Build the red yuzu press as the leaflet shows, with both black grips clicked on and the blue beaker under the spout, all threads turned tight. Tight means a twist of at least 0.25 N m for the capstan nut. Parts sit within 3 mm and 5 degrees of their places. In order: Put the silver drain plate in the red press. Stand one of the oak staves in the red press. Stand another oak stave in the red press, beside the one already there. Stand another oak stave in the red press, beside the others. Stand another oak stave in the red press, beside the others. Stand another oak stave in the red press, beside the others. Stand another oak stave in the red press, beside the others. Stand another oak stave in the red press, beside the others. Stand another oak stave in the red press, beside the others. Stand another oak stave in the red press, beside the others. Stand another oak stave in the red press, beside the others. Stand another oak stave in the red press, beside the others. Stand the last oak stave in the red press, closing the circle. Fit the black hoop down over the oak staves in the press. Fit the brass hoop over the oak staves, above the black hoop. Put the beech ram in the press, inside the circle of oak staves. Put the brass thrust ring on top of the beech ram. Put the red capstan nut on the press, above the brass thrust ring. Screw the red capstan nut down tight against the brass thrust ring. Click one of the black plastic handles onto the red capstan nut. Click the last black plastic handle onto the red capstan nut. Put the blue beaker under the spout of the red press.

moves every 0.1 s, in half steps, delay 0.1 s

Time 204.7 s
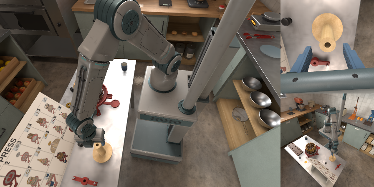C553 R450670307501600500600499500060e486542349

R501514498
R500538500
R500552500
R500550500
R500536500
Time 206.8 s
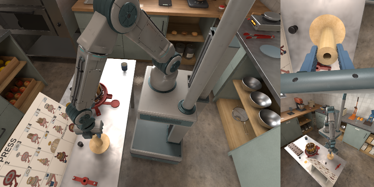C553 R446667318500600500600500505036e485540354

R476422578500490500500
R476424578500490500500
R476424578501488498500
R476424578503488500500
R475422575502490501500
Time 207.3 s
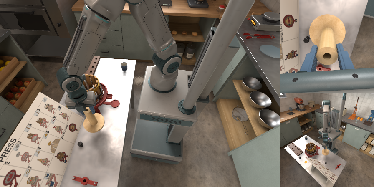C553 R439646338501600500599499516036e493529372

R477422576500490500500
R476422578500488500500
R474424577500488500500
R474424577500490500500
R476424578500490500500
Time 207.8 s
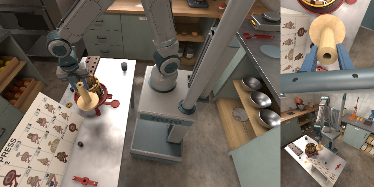C553 R432625359501600500597499526036e503523383

R475430582502490501500
R472440585502492501500
R469460593500494500500
R467480594
R471492580
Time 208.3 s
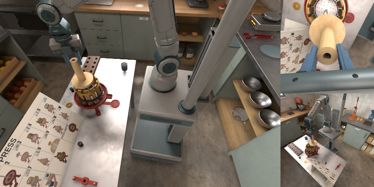C553 R425610382500600499594500533036e507521389

R480496556
R492500529
hold
hold
hold
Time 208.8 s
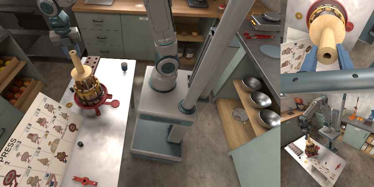C553 R421610392500600500594500533036e504522392

R498516499
R498536499
R498548499502500501500
R501550498
R503550500
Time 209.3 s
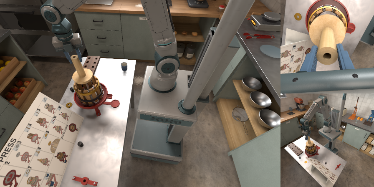C553 R421618392500600500594500533036e502523392

R502556501
R500570500
R500584500
R500590500e451522509
R500590500e448526510
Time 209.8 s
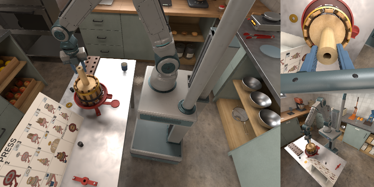C553 R421637392500600500594500533036e494526392

R500586503e449528505
R500580500e453528501
R500558500
R500538500
R503516500
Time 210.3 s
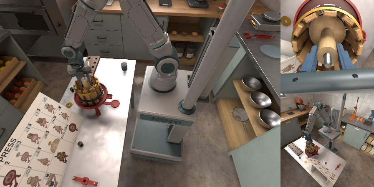C553 R420657392500600500595500533036e481533393

hold
R500500500
hold
R500500500500500500524
R500500500
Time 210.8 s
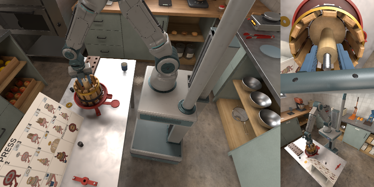C553 R421659392500600500594500533036e479534393

hold
hold
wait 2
R500470500
R500440500
R500420500
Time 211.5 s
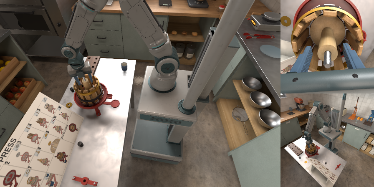C553 R420655392500600500594500533060e481533393

R498418499500498500500
R483426499500492500500
R467446496498482499500
R438490494500470497500
R414530492501460498500
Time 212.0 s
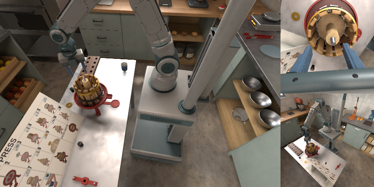C553 R416637391499600500591501542060e490528393

R401550489500454500500
R404550489500454500500
R408550490500454500500
R409556488499456502500
R419570491499460502500
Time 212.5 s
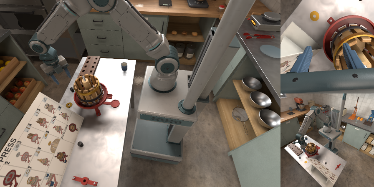C553 R391649388501600500566500575060e468543395

R434584493499468502500
R455596495500478500500
R473602496502486501500
R487606500
R497608500
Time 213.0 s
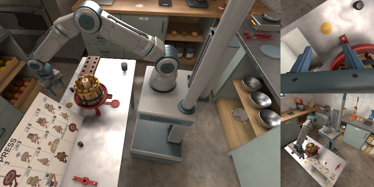C553 R377673386501600500548500588060e451564395

R500608500499500502500
R500602500
R502580501
R500554500
R500526500
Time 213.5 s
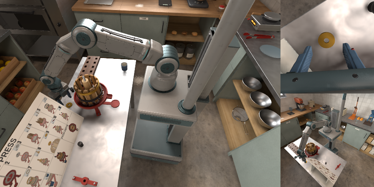C553 R377698387501600499548500588060e444581395

R503510500
hold
hold
hold
hold
R500518500
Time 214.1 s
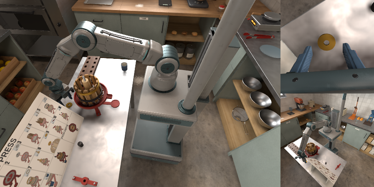C553 R377701386500600499548500588060e443583395

R498536499
R500544497
R500536497
R501520498
hold
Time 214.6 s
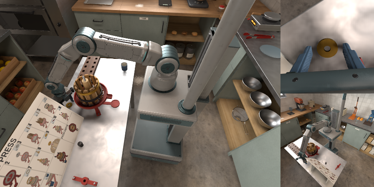C553 R377709386501600499548500588060e441589394

hold
R500500500
R500500500500500500460
R500500500500500500460
R500500500500500500460
R500500500500500500490
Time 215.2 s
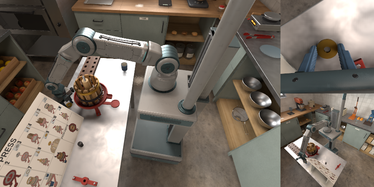C553 R377709386500600499548500588040e441590394

R500494500500500500490
R500472500500500500490
R500444500
R500414500e520438511
R504396501
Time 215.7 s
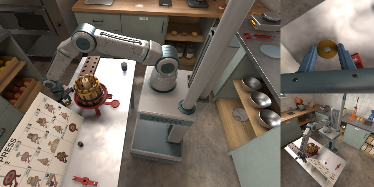C553 R377701386500600499548500588040e442586394

R512390502
R523390500
R536394503
R547398505
R559404507
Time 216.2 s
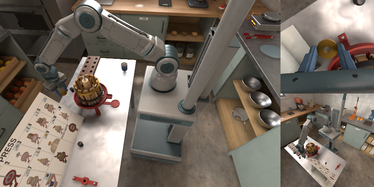C553 R383673386500600500548501588040e452563396

R566408507
R571410508
R572412507
R572412507
R573416508
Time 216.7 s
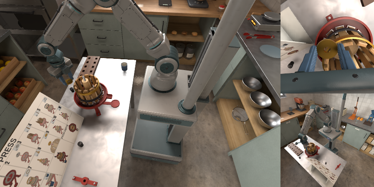C553 R401648388500600500548500588040e471541397

R582436513
R587462519
R564498516
R534526509
R510526503
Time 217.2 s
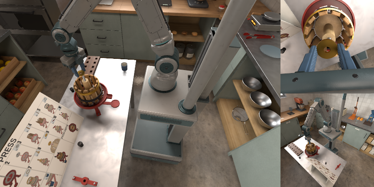C553 R420638392500600500548500588040e491527397

R502510501
hold
hold
hold
R500500500
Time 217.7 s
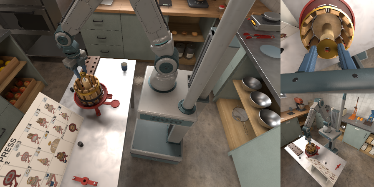C553 R421641392500600500548500588040e490528397

R500504500
R500514500
R500520500
R500522500
R500522500
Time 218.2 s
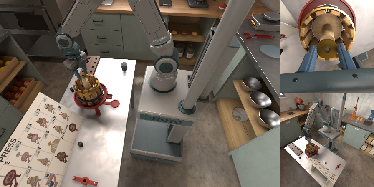C553 R420644392500600500548500588040e489529397

R500526500
R500528500
R500528500
R500520500
R500510500
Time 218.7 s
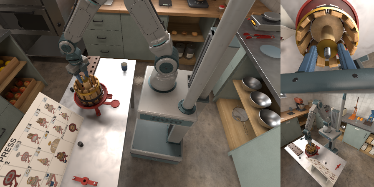C553 R420650392501600500548500588040e484531398

hold
hold
R500500500500500500520
hold
hold
hold
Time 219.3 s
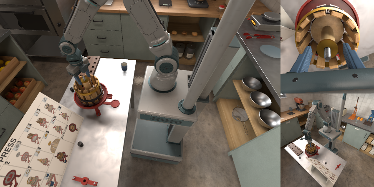C553 R420651392500600500548500588060e483532398

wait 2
R501468498
R505444494
R518458468500498500500
R532494438500496500500
R538524418500494500500
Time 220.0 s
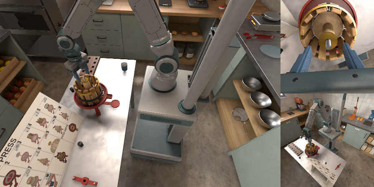C553 R422644390500600500547500588060e489528396

R542538410500494500500
R539546408500494500500
R531548404500494500500
R524548401498494499500
R516548400498492499500e463526457
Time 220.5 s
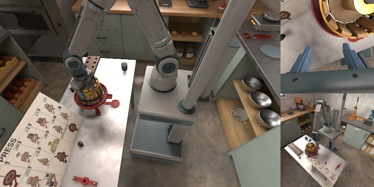C553 R432654366500600500542500591060e487529387

R510548402500492500500e462532451
R505548401500494500500
R499548399500494500500
R496548399499494502500
R495548401499494502500
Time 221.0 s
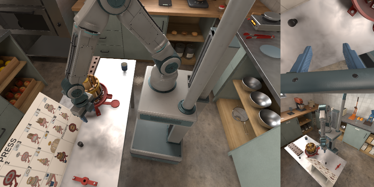C553 R435666339501600500537499593060e477538372

R496548399500492500500
R495548398500492500500
R494548400499494502500
R495548401499494502500
R495548401499492502500
